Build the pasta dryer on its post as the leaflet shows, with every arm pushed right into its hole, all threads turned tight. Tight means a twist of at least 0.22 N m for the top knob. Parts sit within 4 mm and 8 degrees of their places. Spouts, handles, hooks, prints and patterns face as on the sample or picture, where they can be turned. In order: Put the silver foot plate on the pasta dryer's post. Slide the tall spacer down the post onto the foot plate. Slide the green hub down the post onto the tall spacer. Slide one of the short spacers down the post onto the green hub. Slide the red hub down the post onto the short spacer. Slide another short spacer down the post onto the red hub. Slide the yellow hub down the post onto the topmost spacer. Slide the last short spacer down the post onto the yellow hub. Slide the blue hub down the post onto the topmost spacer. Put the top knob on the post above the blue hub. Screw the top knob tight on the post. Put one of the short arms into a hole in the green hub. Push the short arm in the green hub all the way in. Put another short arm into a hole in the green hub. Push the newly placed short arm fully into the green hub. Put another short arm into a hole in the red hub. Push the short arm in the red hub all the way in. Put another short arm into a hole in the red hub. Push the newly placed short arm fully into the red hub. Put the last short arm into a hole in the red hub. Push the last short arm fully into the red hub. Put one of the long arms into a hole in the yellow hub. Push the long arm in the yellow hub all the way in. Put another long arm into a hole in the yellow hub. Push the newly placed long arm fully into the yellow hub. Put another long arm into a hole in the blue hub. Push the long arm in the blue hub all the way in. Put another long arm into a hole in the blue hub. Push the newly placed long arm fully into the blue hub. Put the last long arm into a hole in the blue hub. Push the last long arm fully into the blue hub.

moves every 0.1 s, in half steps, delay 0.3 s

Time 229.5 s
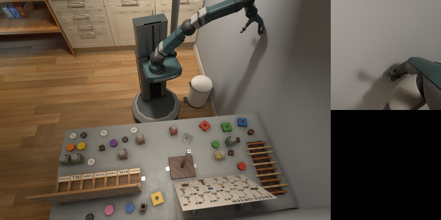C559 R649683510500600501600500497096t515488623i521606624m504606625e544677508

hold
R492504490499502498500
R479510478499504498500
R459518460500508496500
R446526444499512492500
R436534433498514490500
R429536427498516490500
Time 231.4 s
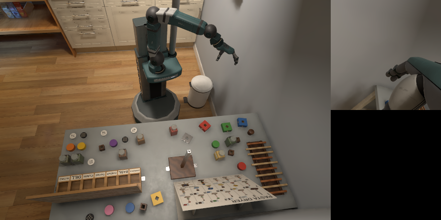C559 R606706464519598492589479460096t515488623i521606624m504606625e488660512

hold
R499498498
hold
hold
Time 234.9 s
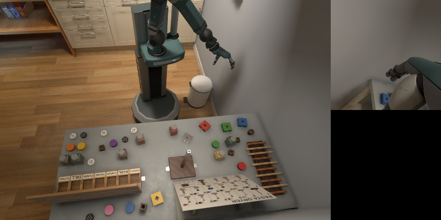C559 R601709459520597490587478456096t515488623i521606624m504606625e499614506

R500498500e512482493
Re509484495
hold
Re504492499
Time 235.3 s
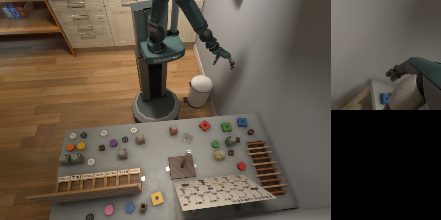C559 R601709459520597490587478456096t515488623i521606624m504606625e504608504

hold
hold
hold
hold
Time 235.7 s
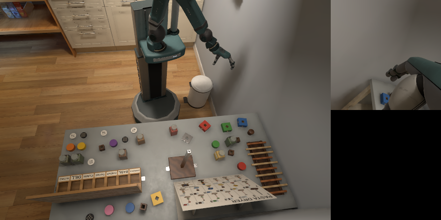C559 R601709459520597490587478456096t515488623i521606624m504606625e505606503

R480498493500502506500
R458498486501502515500
R432498479502504523500
R415500473504506528500
R403502465507506534500
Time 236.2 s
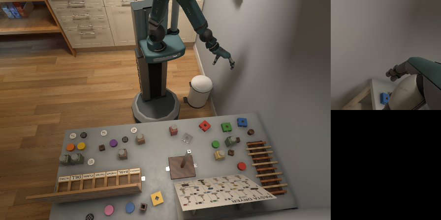C559 R600709459518598490587479456096t515488623i521606624m504606625e505605503

R395502461509506535500
R392502460511508534500
R391502463513508534500
R388502466512508532500
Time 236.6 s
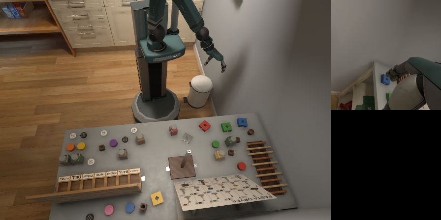C559 R583709454500600493588497452096t515488623i521606624m504606625e498604507

R385504469513508527500
R384506476511506524500
R380506482510504522500
R380506488507504519500
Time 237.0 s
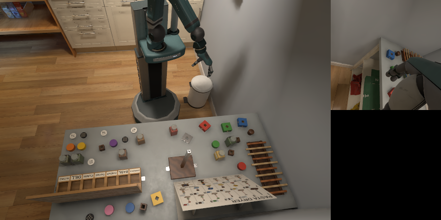C559 R561710448477597501583520448096t515488623i521606624m504606625e493604509

R378508495506504517500
R378508500508506514500
R378508500507508512500
R378510500506510510500
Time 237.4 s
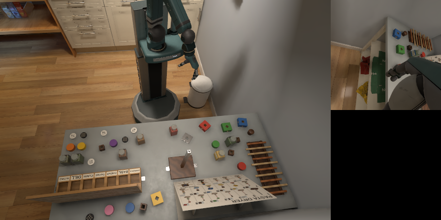C559 R538711445464593509577535447096t515488623i521606624m504606625e490604514

R376508501506512510500
R375508503508516510500
R375508503509518507500
R375510503511518506500
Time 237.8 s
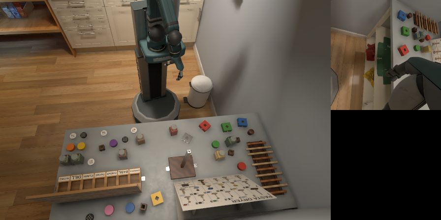C559 R515712446457589515571544445096t515488623i521606624m504606625e489605520

R374510501510520505500
R372508502510520505500
R373508504510518503500
R374508506509516501500
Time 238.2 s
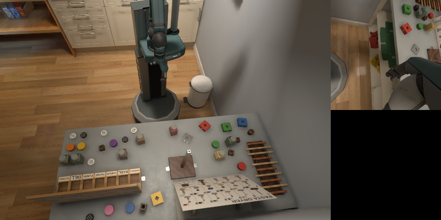C559 R491714447455585526561551440096t515488623i521606624m504606625e492605522

R374508508510514498500
R376508507510512498500
R376508505507510497500
R378510506507508497500
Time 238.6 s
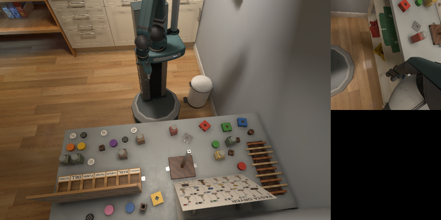C559 R467716448458582538552557436096t515488623i521606624m504606625e494604513

R379508508507504495500
R381508507506502493500
R384508506506500493500
R399508505504498494500
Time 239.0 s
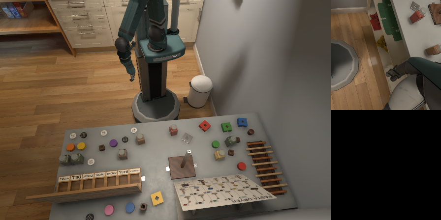C559 R443717450463580547549560436096t515488623i521606624m504606625e486605500

R412508504504496494500
R426506503502496495500
R441504501501496497500
R466502500
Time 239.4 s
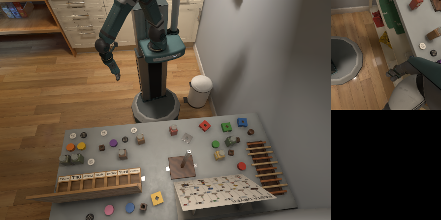C559 R423719452467579551551561439096t515488623i521606624m504606625e473609491

hold
R499500498500500500500
hold
hold
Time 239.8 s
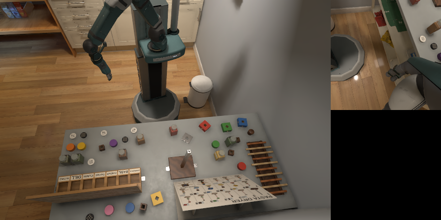C559 R408720453468580551554560441096t515488623i521606624m504606625e464612487

hold
Ri499500500m500493500
Ri497500500m500467494
Ri495500500m501444473
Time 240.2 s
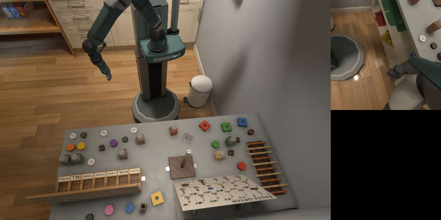C559 R408720453468580552554560441096t515488623i521606624m504606625e464613487

Ri495500500m502448457
Rm502471460
hold
Rm500498491
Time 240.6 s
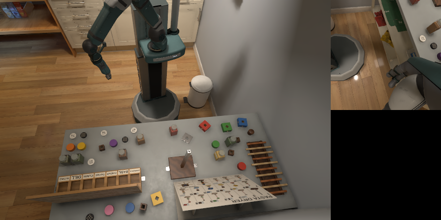C559 R408720453468580551554560441086t515488623i518606624m504573618e464613487

Rm500500494
hold
hold
hold
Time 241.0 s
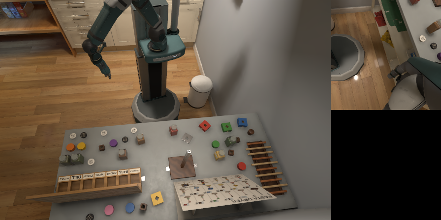C559 R408720453468580551554560441072t515488623i515605624m506544578e464613487

B502500500
B512500500
B527500500
B538500500
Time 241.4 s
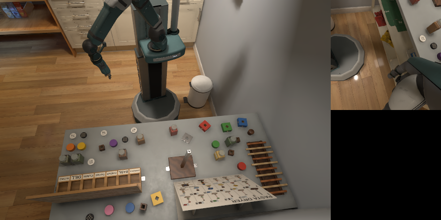C559 R408720453468580551554560441072t515488623i515605624m506544574e464613487

B537500500
B525500500
B510500502
B502500507
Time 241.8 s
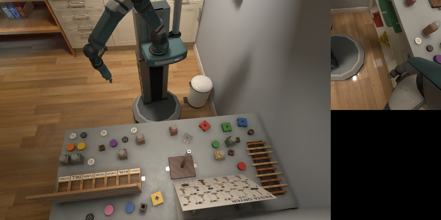C559 R412720442468579552554560441072t515488623i515605624m506544574e467613478

B503500515
B507500524
B510500532
B513500539
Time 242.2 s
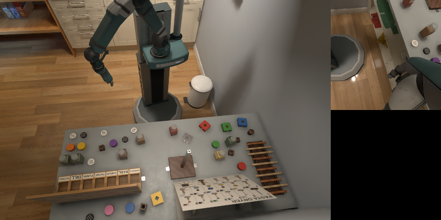C559 R414720437467580551555560442072t515488623i515605624m506544574e469613472

R502500499 B515501546
B518501554
B520501560
R500500500500498500500 B522501565
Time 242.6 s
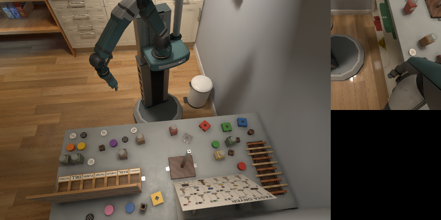C559 R421720428464580548559560446072t515488623i515605624m506544574e474613466

B523502571
B524502576
R503498501 B526502579
B527502581
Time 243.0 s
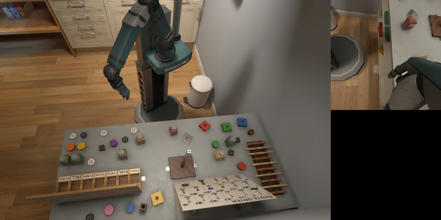C559 R442720407455580540569560459072t515488623i515605624m506544574e485613457

B528502585
B529503588
R500500500 B529503589
B529503588
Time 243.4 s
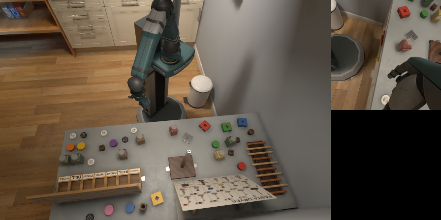C559 R472720388447580529576560476072t515488623i515605624m506544574e501612447

B529503585
B528503584
B528502583
B527502580
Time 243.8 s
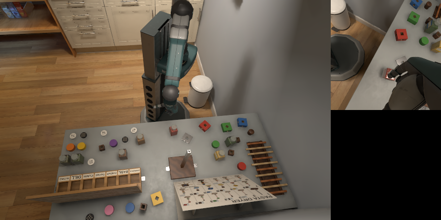C559 R508720376441580514580560496072t515488623i515605624m506544574e522612440

B526502578
B524502576
B522502570
B521502564
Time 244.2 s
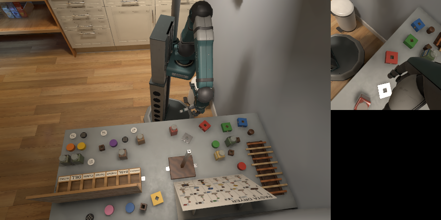C559 R544720373439580500579560515072t515488623i515605624m506544574e543612439

B519502557
B517502550
B514501544
R497500499 B512501536
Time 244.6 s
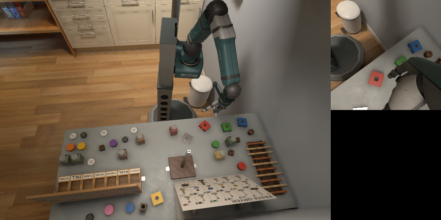C559 R574720378441580488574560530072t515488623i515605624m506544574e560612442

B509501529
B507501522
B504501514
R496500500500502500500
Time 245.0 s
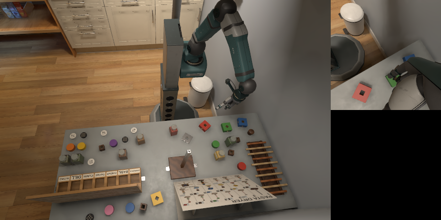C559 R591720383442580481570560539072t515488623i515605624m506544574e571612445

hold
hold
hold
B500500500
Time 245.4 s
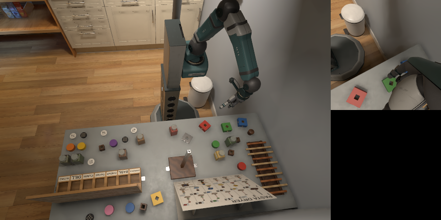C559 R596720385443580480569560541072t515488623i515605624m506544574e574613447

hold
hold
R497502499t500501501i500498501
R489514489505496502500t500512502i500490502
R476528477512492504500t500513502
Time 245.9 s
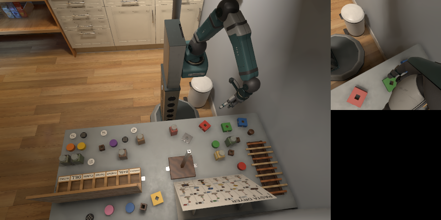C559 R595720385443580480569560540072t515488623i515605624m506544574e574613447

R464544462519488505500t500513501
R453556451523486504500t500507500i500496500
R445566446529484502500i500496500
R442570443530482499500t500496498
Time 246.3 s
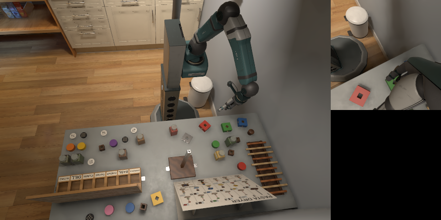C559 R592724382442580482567559546057t515498625i515596626m506544574e575614443

R441570441531482497500t500499500i500498500
R444568442532482494500t500510500i500489500m500500498
R446568444533482492500t500505500i500497500m500499500
R447568445532482488500t500512500i500491500m500500498
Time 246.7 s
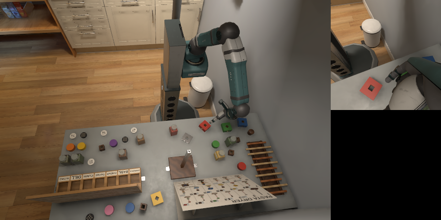C559 R580737371443582492560548565051t515501624i515592626m506544574e575627425

R447566445529484487500t500495500i500506500m500500501
R449564445528486485500
R455558449526488484500
R462552457522490485500
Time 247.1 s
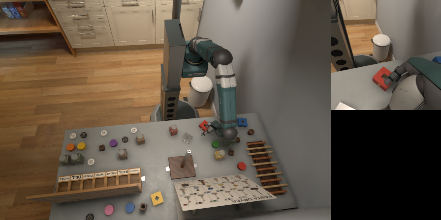C559 R568751359449586505553526581039t515510625i515584626m506544573e571648406

R470540467517492487500
R480530476512494491500
R491516487
R500506496501498497500
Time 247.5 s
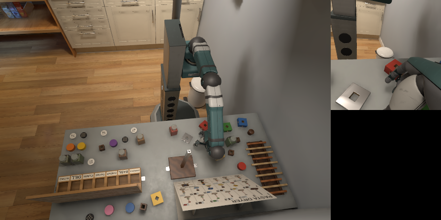C559 R558763350458589518548505588049t515503625i515591626m506544574e564676396

hold
hold
hold
hold
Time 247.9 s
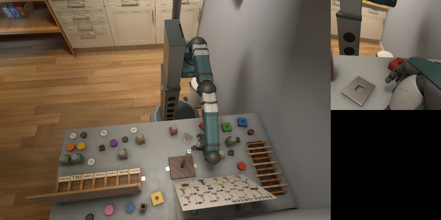C559 R556766348461590521546499589050t515503625i515591626m506544574e562691394

R485502512500504500500
R470506529501508502500
R456508543499510503500
R453512546498512501500
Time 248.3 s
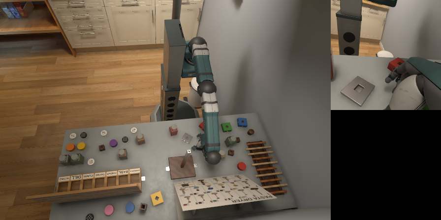C559 R556766348461590520546500589050t515503625i515591626m506544574e562691394

R462518536500510500500
R474524523
R489530511
R497530503500502500500
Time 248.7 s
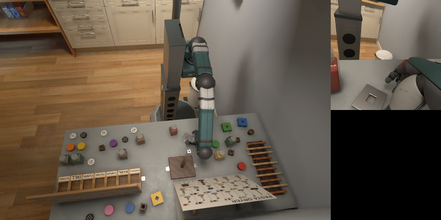C559 R548768356462590523552501585050t515503625i515591626m506544574e557679395

R500518500
R500506500
R500500500
hold
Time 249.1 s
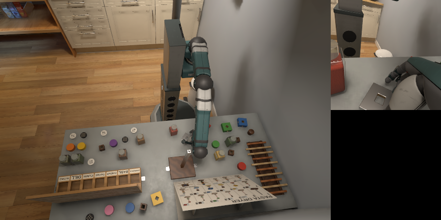C559 R546774358462589524554500584050t515503625i515591626m506544574e555680395

hold
R500502500500500500500
R500506500
R500506500
R500506500
R501506502
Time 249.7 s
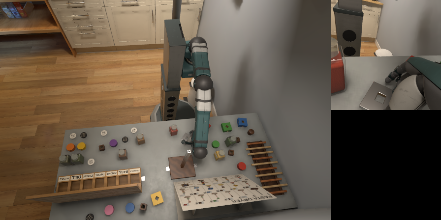C559 R545774358462589524554500584050t515503625i515591626m506544574e555681395

R501506502
R500508500t500504500i500497500
R500500500t500511500i500490500m500500497
Rt500518500i500483500
